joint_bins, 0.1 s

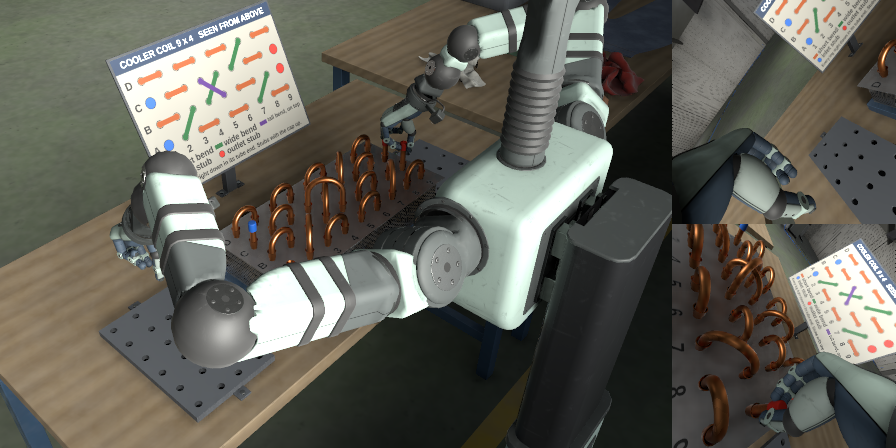R joints 141 61 38 126 46 2 -60, 443 -249 1040, -6 -8 -99, 87 48 -9, 9, tips 11 15 105, 17 35 97, 4 38 98, -8 28 56. L joints 151 75 46 114 69 2 -55, 468 379 1114, -1 1 -100, -100 1 1, 18, tips 13 -4 104, 16 -35 98, 4 -35 94, -8 -27 57. Torso joints 802. Base. Camera -284 782 1838, 51 -59 -63, -75 -66 0

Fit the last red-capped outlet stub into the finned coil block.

126 128 127 128 127 129 127 0 128 128 128 128 128 128 128 128 128 128 128 128 128 128 128 128 128 128 128 56 128 128 128 128 128 128 128 128 128 128 128 128 128 128 128 128
